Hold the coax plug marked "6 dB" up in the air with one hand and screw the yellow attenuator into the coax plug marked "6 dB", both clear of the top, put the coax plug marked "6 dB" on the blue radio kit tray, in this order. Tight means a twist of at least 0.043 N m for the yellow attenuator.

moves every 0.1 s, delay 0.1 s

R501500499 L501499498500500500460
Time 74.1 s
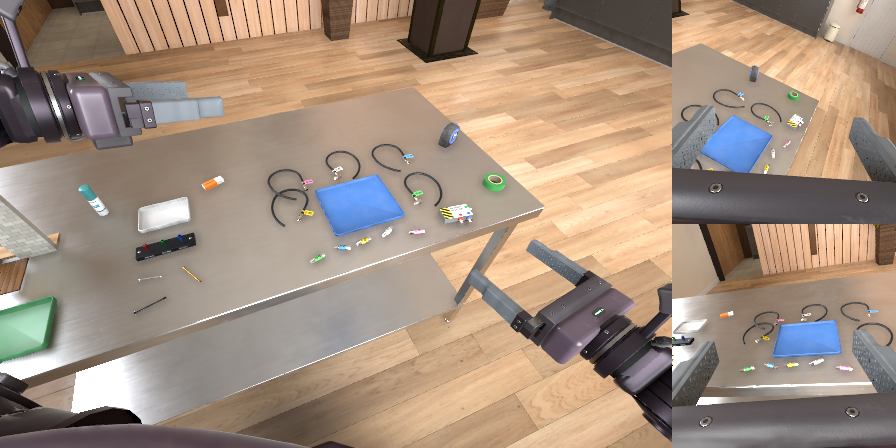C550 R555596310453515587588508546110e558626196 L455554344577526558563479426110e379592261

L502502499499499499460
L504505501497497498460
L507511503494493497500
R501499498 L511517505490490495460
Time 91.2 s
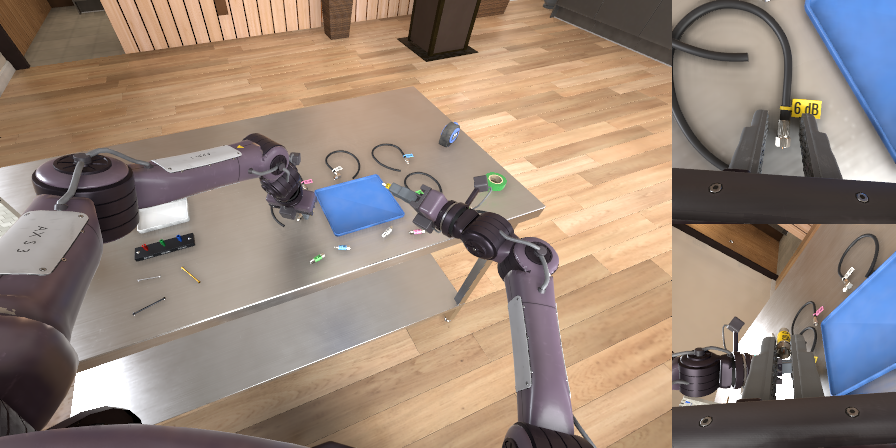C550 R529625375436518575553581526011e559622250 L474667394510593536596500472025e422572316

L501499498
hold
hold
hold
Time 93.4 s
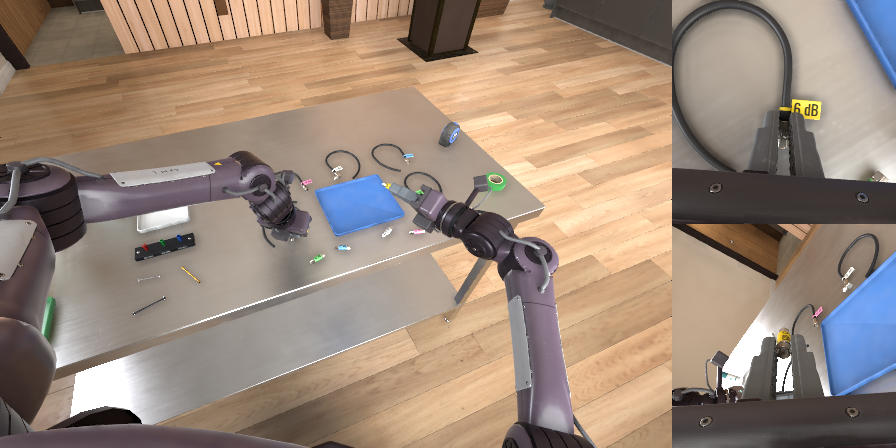C550 R529625375436518575553581526011e560622250 L471666377510593536596500473008e408571311

hold
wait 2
L501498500
hold
hold
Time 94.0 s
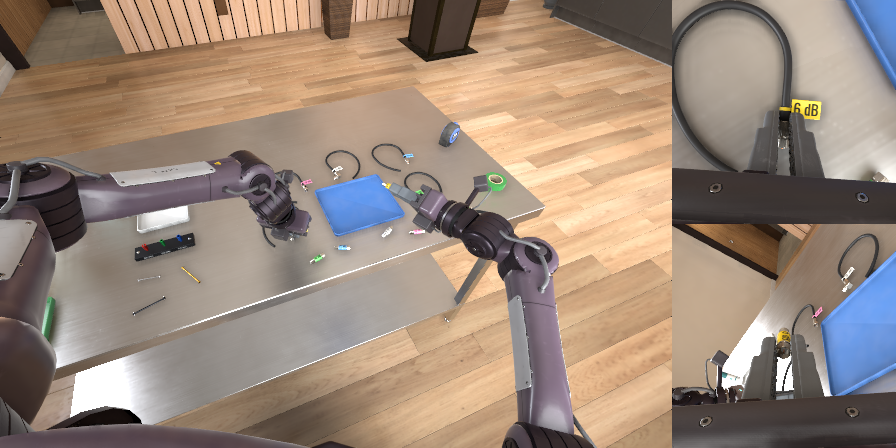C550 R529625375436518575553581526011e559622250 L471665377510593536596500473008e408571311

hold
R497497496500502500500 L500490497
R494493493500505499500e485505490 L501478497
R488488488500510497500 L505465497499499498500
R484484484500514496500 L511456496498497496500
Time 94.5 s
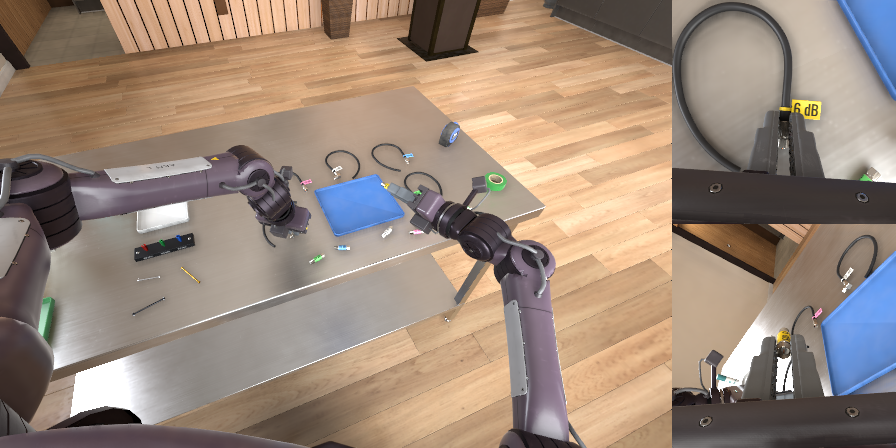C550 R527623374441520578556580522011e553625244 L471659376511593536596499473008e406567310

R483482482500516496500 L521454497495494492500
R484481482500516496500e477507468 L530458499492492489500
R484481482500516496500e487505472 L535460500491491488500
R483482482500516496500e490503476 L537459501491491487500
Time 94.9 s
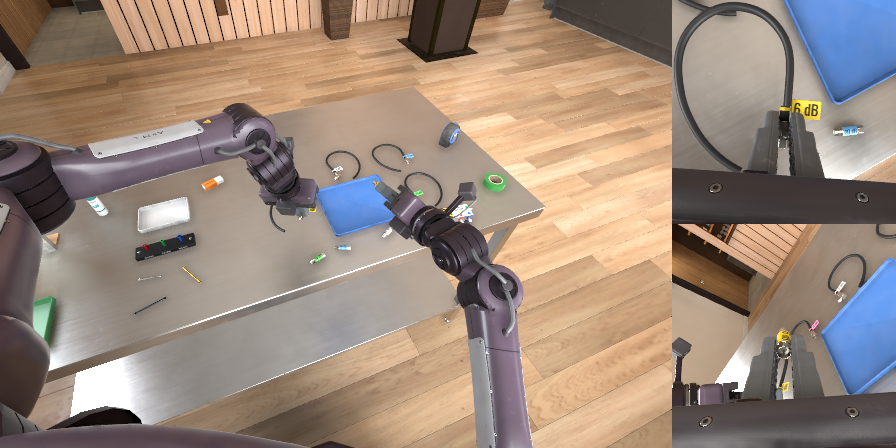C550 R519616367462523590565576508011e543629230 L482640376520594529597484483008e410563313

R483481482501517496500e498501486 L536459500491490487500
R483481482501517496500e500500498 L535459500492490487500
R484484483500515496500e499499510 L535460500492491487500
R486487488499513496500e499497521 L534461501492491487500
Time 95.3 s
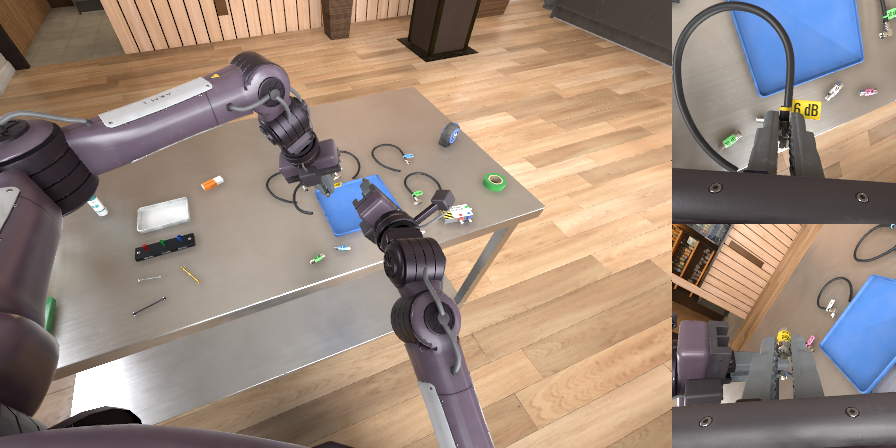C550 R511608359486525596569572491011e542629227 L497622377535591520593464501008e417559316

R492493501499510497500e502495528 L526469500494493490500
R496500513e505495528 L518479500496495493500
R499502516501502499500e504496520 L510490499
R501501511 L503497499
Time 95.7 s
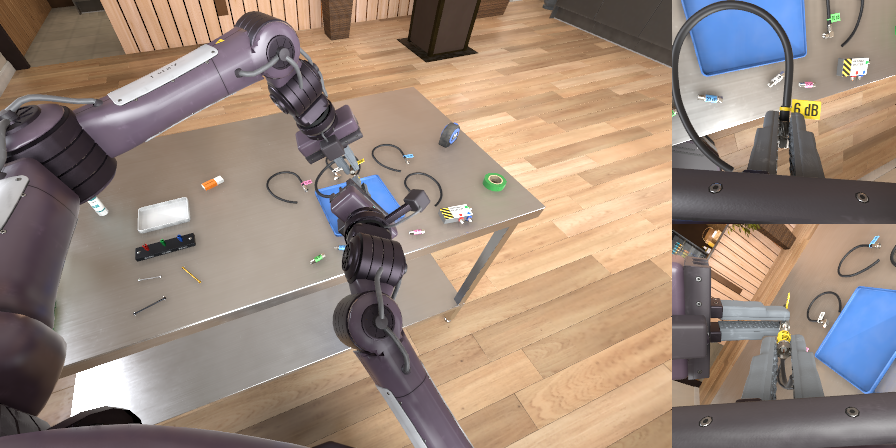C550 R507606361498526597570570483011e544627237 L507611377546588516587452514008e421557317

R501499504500500500500
L500498498500500500500
hold
hold
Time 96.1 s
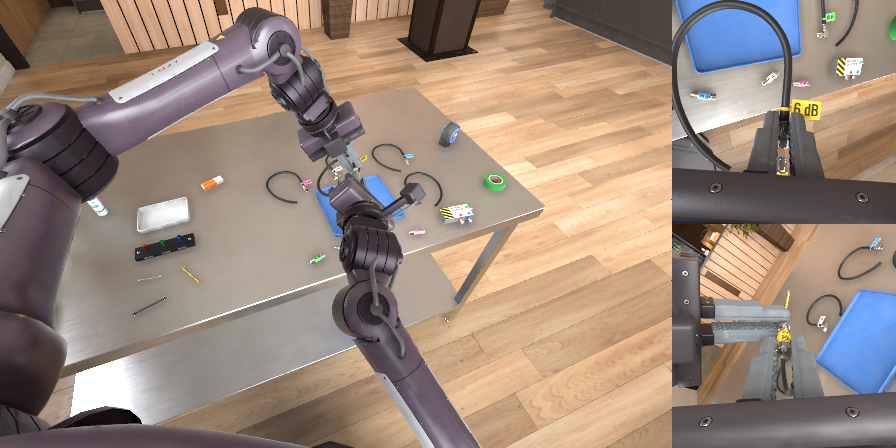C550 R507606363499526597570570482011e544627238 L507610377546587516587452514008e421557317

R501500499
hold
R501500499 L501500498
hold
